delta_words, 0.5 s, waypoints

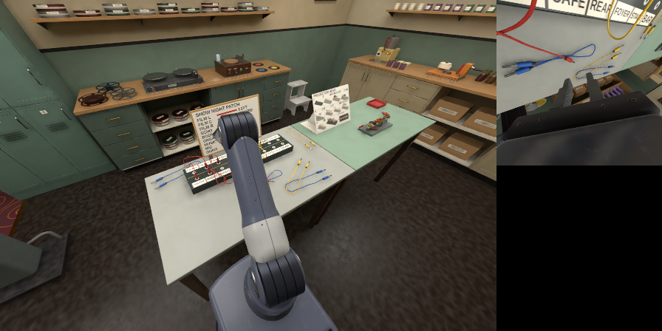R 25 609 643, 65 76 2, 41 -38 83, 30. Base. Head -31 45. Camera 762, 0 71 70, 100 0 0

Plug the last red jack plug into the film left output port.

R right 31 down 69 away 4 tipnear 24 ccw 6 B500500500
